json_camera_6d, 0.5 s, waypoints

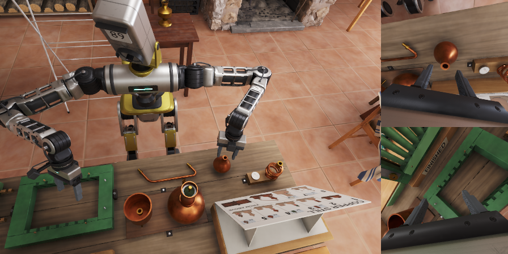R -432 232 780, -7 88 47, -89 -26 36, 83. L 158 125 966, -11 72 68, 98 17 -3, 55. Base. Camera 988, 8 -57 -81
{"right": {"position": [-0.432, 0.232, 0.780], "rotation": [-0.443, 0.392, -0.806, -0.894, -0.263, 0.363], "gripper": 0.083}, "left": {"position": [0.158, 0.125, 0.966], "rotation": [0.140, -0.670, 0.729, 0.984, 0.173, -0.030], "gripper": 0.055}, "base": [0.000, 0.000, 0.000]}

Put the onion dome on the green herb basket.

{"right": {"position": [-0.432, 0.232, 0.780], "rotation": [-0.441, 0.392, -0.807, -0.895, -0.263, 0.361], "gripper": 0.083}, "left": {"position": [0.155, 0.148, 0.994], "rotation": [0.140, -0.670, 0.730, 0.984, 0.173, -0.030], "gripper": 0.055}, "base": [0.000, 0.000, 0.000]}
